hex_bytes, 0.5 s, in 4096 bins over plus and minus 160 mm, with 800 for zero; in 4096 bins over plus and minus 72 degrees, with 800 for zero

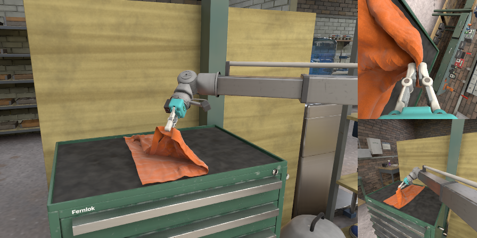R -29 231 773, -32 62 -72, -25 -79 -57, 2. Camera 1306, 0 25 97, 100 0 0

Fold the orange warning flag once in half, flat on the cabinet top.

800679934800800800FF7
